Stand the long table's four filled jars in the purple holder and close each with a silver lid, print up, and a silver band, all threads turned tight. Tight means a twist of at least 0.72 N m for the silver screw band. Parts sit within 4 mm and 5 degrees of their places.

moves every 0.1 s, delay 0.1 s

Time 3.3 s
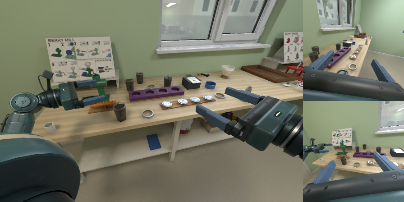C535 R535544314447507584584490554110e577609241 L444561358583507555553515417110e395603268 E527535

hold
R500498500 L500498500
R500492500e500492500 L500492500e500492500
R500484500e500484499 L500484500e500483500
R500477500e500478501 L500477500e500478500
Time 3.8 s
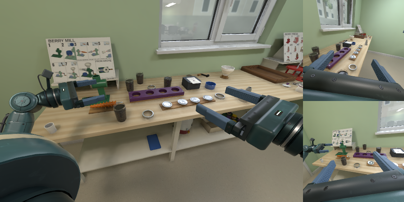C535 R535544314447507584584490554110e577610241 L444560358583507555553515417110e395604268 E527535

R500473500e501475505 L500473500e498476502
R500474500e501475504 L500474500e498477502
R500478500e501478500 L500478500e500479500
R500480500e500480499 L500480500e501479499
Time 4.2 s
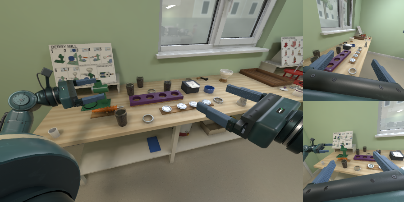C535 R535542314447507584584490554110e578609243 L444559358583507555553515417110e394603269 E527535

R500480500e499480499 L500480500e500479499
R500480500e500480499 L500480500e500479500
R500480500e500480499 L500480500e500480500
R500483500e499482496 L500483500e502481498
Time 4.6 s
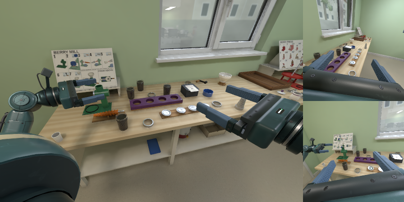C535 R535543315447507584584490554110e578609242 L444559358583507555553515417110e394603269 E527535

R500490500e498488494 L500490500e503487497
hold
hold
hold
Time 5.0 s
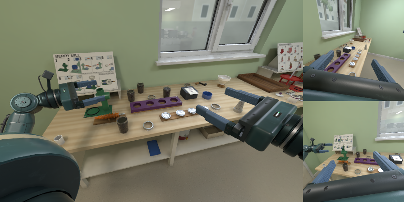C535 R535544315447507584584490554110e577609240 L444561358583507555553515417110e395603268 E527535

hold
hold
B501499501
B506497505
B513494510
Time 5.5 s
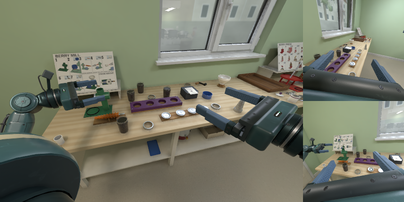C535 R535544315447507584584490554110e577609241 L444561358583507555553515417110e395603268 E527535

B520490515
B527487520
B533484525
B540482530
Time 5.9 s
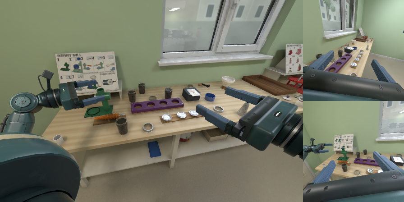C535 R535544315447507585584490553110e577609241 L444561358583507555553516417110e395603269 E527535

B545480534
B550478538
R500500500 B554475541
B557474544
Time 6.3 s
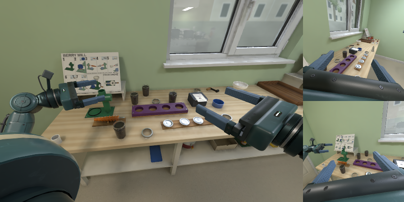C535 R535544315447507584584490553110e577609241 L444561358583507555553515417110e395603268 E527535

B561473547
B563472548
B565471550
B566471550
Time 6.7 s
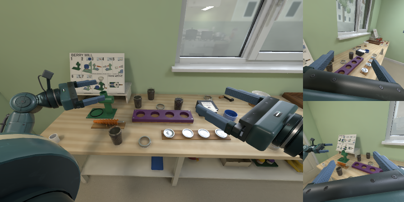C535 R535544314447507584584490554110e577609241 L444561358583507555553515417110e395603268 E527535

B567470550
B566471549
B564472549
B562472548
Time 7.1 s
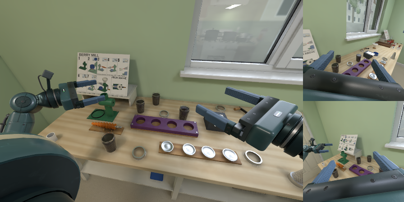C535 R535544314447507584584490554110e577609241 L443561358583507555553516417110e395603268 E527535

B559473546
B556475543
B552477539
B547478536
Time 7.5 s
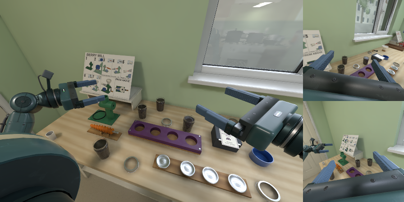C535 R535544314447507584584490554110e577609241 L443561358583507555553516417110e395603268 E527535

B542481532
B536483528
B530486523
B523489518
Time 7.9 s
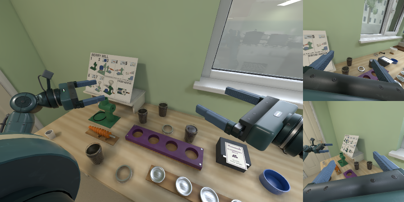C535 R535544314447507584584490554110e577609241 L443561357583507555553515417110e395603268 E527535

B516492512
B509495507
hold
hold
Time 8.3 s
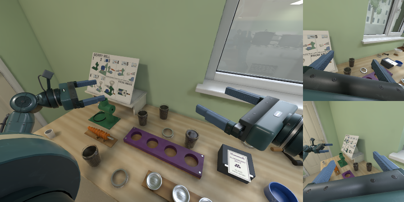C535 R535544314447507584584490554110e577609241 L443561358583507555553515417110e395603268 E527535

hold
E488506
E461518
E430532
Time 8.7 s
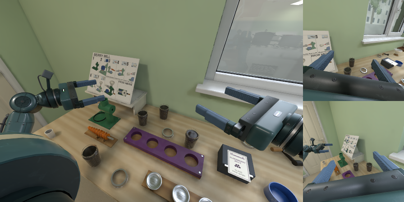C535 R535544315446507584583490554110e577609241 L442561357583507555554515417110e395603268 E526535

E409542
E409542
E432531
hold
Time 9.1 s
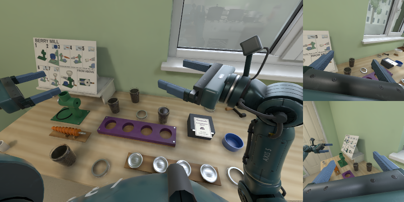C543 R505541324422507562562490578110e569606268 L404558335561507579578515439110e388600234 E508544

hold
hold
hold
hold
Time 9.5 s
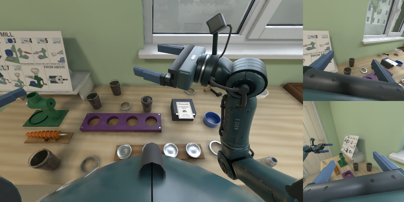C547 R493540325414507551551490586110e563605278 L391557322550507586585515450110e388599221 E500547

hold
L500502498499500500482
L499512490495499502500
L497523481490497504500
L496530474486496504500
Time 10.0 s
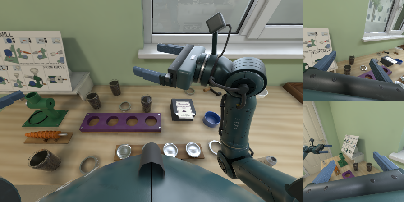C547 R492540325414507551551490586110e563605278 L391560319548513587585515450094e389599218 E500547

L496533471484496504500
L496535471484496505500
L496535471484496505500
L496534470484495505500
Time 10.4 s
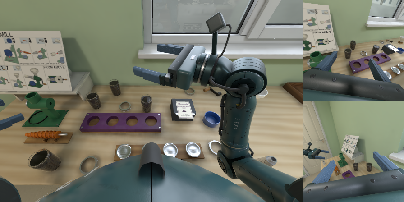C547 R492540325414507551551490586110e563605278 L389574307541535584588510453092e393597206 E500547

L495534470483495504500
L496534470483495504500
L496533470484495504500
L496533469484495504500
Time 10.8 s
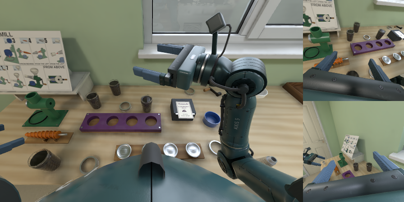C547 R492540325414507551551490586110e563605278 L387589294532557576591505458092e398593194 E500547

L495533470484495504500
L496534471484495504500e513493484
L497534475485495503500e516503493
L500531486488496502500e512507500
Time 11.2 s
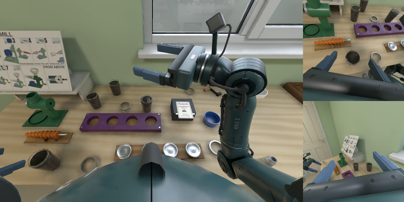C547 R492540325414507551551490586110e563605278 L385603281523575562593501464092e404588185 E500547

L501525497493497501500
L501515501497499501500
hold
hold
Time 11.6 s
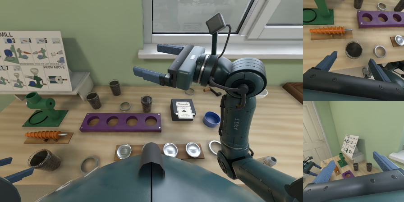C547 R492540325414507551551490586110e563605278 L385612279519581556595500467092e408591185 E500547

hold
hold
L502508506
L504517512
L505523516
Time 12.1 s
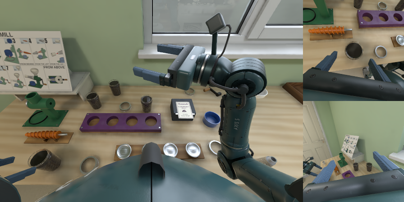C547 R492540325414507551551490586110e563605278 L386615281519581556595500467092e408591186 E500547

L505524517
L506522515
L505519512
L503514510
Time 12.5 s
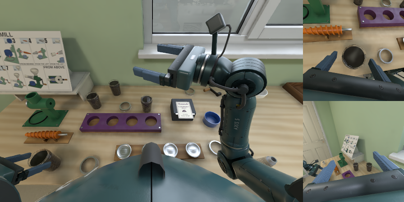C547 R493540325414507551551490586110e563605278 L388624288519581556594500467092e408596190 E500547

L502510507499500500500
L502505504
hold
hold
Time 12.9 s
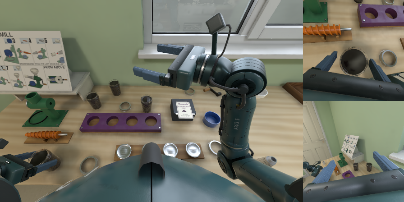C547 R492540325414507551551490586110e563605278 L389628290519581555594500467092e408597192 E500547

L500500499500500500460
L500500499500500500460
L500500500500500500460
L500500500500500500460
L499500500500500500460
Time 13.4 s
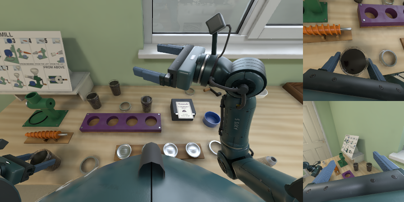C547 R492540325414507551551490586110e563605278 L389628290519581555594500467070e409597192 E500547

L500500500500500500490
L500500500500500500490
L500500500500500500490
hold
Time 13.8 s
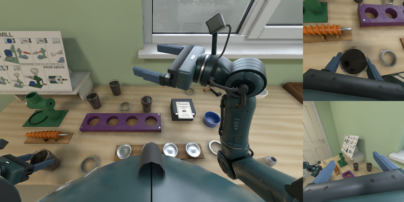C547 R492540325414507551551490586110e563605278 L389628290519581555594500467065e409597192 E500547

hold
hold
hold
L500495500
L500488501
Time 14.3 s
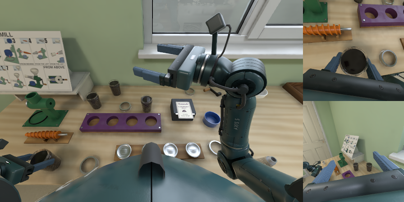C547 R492540325414507551551490586110e563605278 L389628290519581555594500467065e408597192 E500547

L504480503
L511476506501501500500
L523476513501502500500
L534481521500503500500
